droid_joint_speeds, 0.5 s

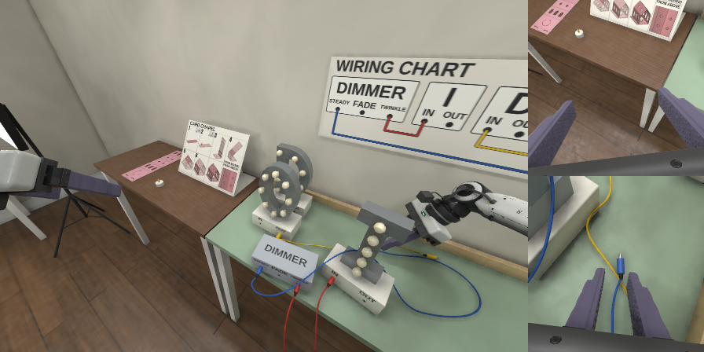R joints 75 55 -92 54 -56 69 -87, 559 -374 66, 12 50 -86, 97 -24 0, 31. L joints 23 80 11 134 -106 92 45, 441 380 349, 67 6 -74, 9 -100 0, 111. Torso joints 399. Base. Head 2 34. Camera 158 3 587, 83 3 -56, 3 -100 0

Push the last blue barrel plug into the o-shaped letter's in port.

[-0.10, -0.43, 0.03, -0.47, 0.00, 0.12, -0.32, 0.80, 0.00, 0.00, 0.00, 0.00, 0.00, 0.00, 0.00, 0.13, 0.000, 0.000, 0.000, 0.000, 0.00, 0.00]
